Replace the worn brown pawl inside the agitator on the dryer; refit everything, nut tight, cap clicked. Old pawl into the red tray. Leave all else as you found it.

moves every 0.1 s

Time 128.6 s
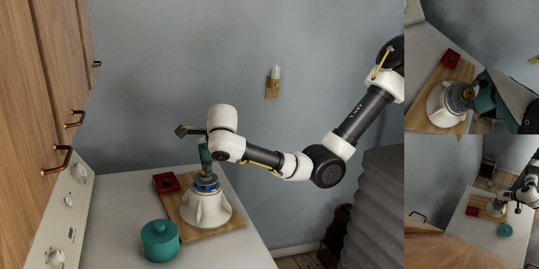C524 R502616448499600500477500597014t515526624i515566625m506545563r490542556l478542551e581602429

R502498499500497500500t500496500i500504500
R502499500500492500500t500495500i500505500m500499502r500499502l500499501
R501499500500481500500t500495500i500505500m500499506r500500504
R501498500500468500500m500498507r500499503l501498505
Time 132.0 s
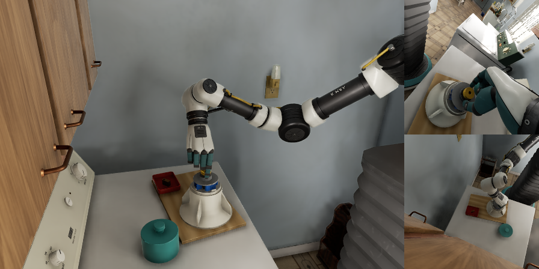C524 R502616447500600499514499401022t515521624i515573625m506544574r490540566l479539560e572587471

Ri500496500
Rt500504500i500495500
Rt500504500
Rt500501500i500495500
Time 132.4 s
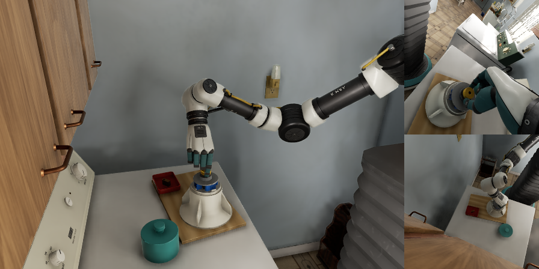C524 R502616447500600499514499401015t515526624i515568625m506544574r490540566l479539560e572587471

Rt500502499i500497499
Rt500507498i501493498m500500499r500500498l500500498
Rt501512497i502489497m500500497r500500497
Rt501513497i502488497l501500497
R502498500501502500500m500500497r500500497
R502498500501512500500m500500497r500500497l501500498
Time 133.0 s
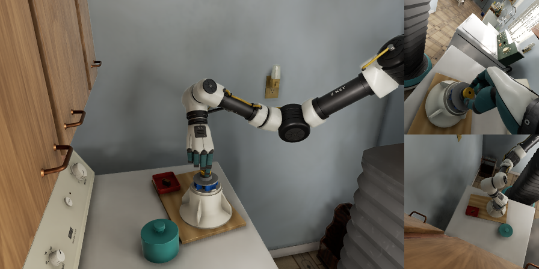C524 R502616447500600499514499401013t515527624i516566625m507544571r490540563l479540557e572587471

R502498500500525501500m500500497l500500498
R502498500500539501500m500500497r500500497l500500498
R502498500500549501500
R502498500500554500500m500500497r500501497l500501498
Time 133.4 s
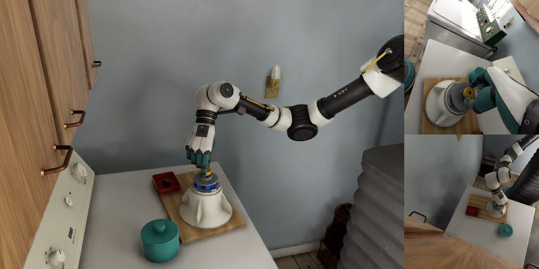C524 R502616448500600501466500406013t515528624i516566625m507544567r490540560l479540554e583591481

R502498499500555501500
R501498499500556501500t502511497m500500497r500501498l500501498
R501498499500556501500
R501498499500556501500
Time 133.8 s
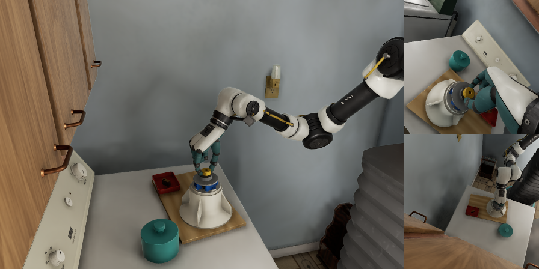C524 R502616448500600500412500453012t515528624i516567625m507544564r490541557l478541552e594600478

R501498499500555501500m500501499r500501499l500501499
R501498499500555501500
R501498499501556500500
R501498499501557499500r499501499
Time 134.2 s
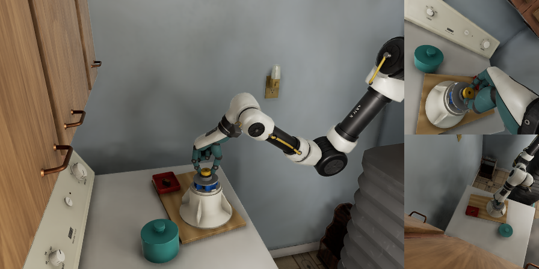C524 R503616448499600499403499526013t515527624i516566625m507545563r490542557l478542551e595609451

R501498498501556499500
R501498498501556500500
R501498498501555500500
R501498499501547500500
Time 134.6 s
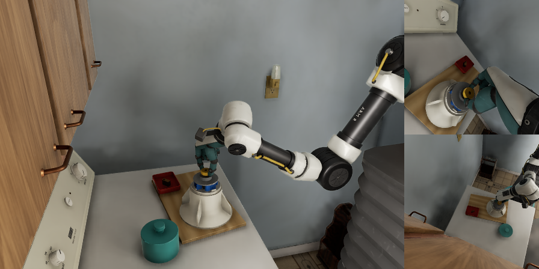C524 R503616448499600500447500585013t515527624i516566625m507545563r489543556l478542551e587606432

R501497499501535499500
R501497499501520499500
hold
hold
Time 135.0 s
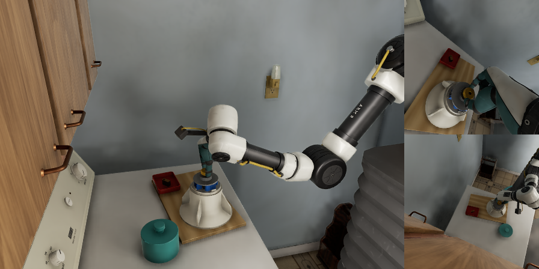C524 R503616448500600501478499597013t515527624i516566625m507545563r489543556l478542551e581602428

Rt503512497i501489497
R501498499500500500500
Rt502508498i501493498
Rt500501500i501499500
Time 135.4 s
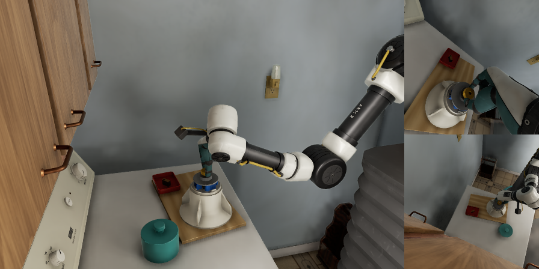C524 R503616448500600501478499597014t515527624i515566625m507545563r489543556l478542551e581602428

R501498499500498500500t499498500i500502500
R501498499500497500500t499496500i500504500
R501498499500492500500t500495500i500505500m500500502r500499501l500499501
R502498499500482500500i500505500m500499506r501497503l500500503
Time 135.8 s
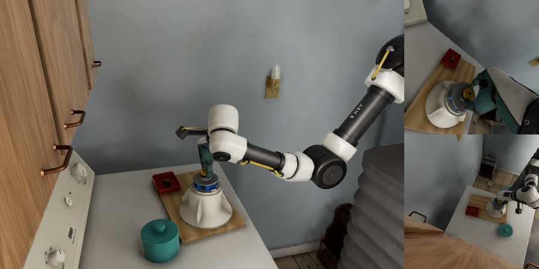C524 R503616448500600501473499596019t515523624i516570625m507545563r490542556l478542551e582602429

R502498499500469500500r500498506l500499504
R502498500500457500500m500500506r500499504l501497504
R501498500500449500500m500500506r500500503l501498504
R501498500500446500500r500500502l501499504
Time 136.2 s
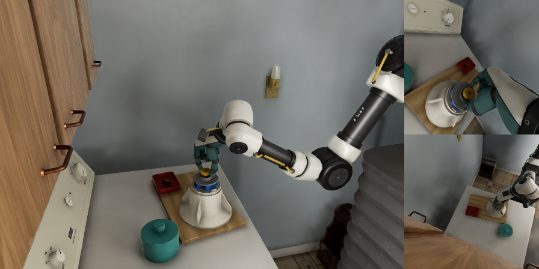C524 R503616448500600501434500575023t515521624i516573625m507544570r490540561l478539556e590608436

R501498499500446500500r500500502
R501498499500445500500i499500500r500500502
R501498498500446500500r500500502
R501498498500446500500r500500502
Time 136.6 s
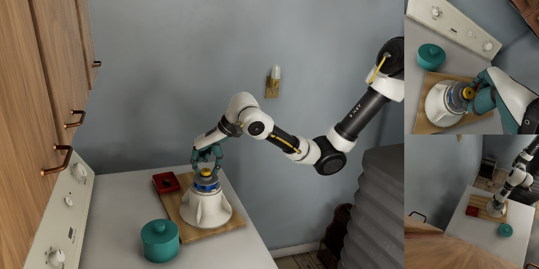C524 R503616448500600501401500511023t515521624i515573625m507544574r490540564l479539559e595607459

R501498498499447500500
R501499499499447499500
R501499499499446499500
R500498499499446499500
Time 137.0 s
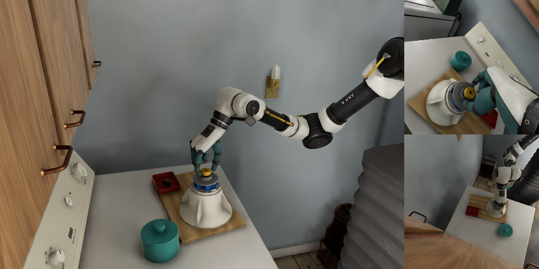C524 R503616448500600502424501434023t515521624i515573625m507544574r490540566l479539559e592596481

R499497500499445500500
R499497500499445499500
R500498499499448499500
R500498498499459500500
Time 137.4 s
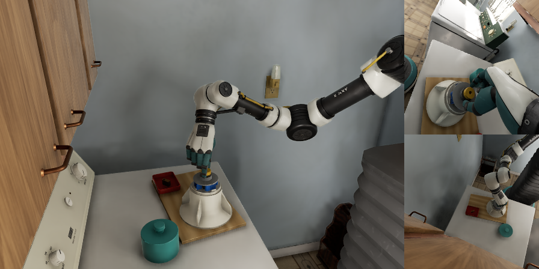C524 R503616448500600500488500401023t515521624i515573625m507544574r490540566l479539559e578589477

R501498499500472500500
R501497500500486500500
R502498500
R502498500
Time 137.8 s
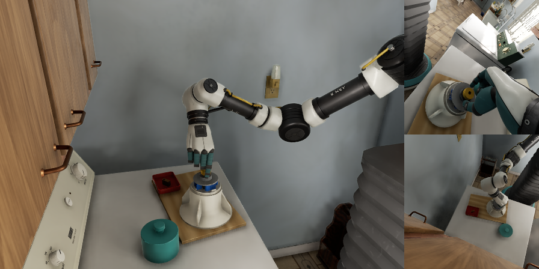C524 R502616448500600499514499401023t515521624i515573625m507544574r490540566l479539559e572587472

R502499500501500500500
R501498499
hold
Rt500502500i500498500
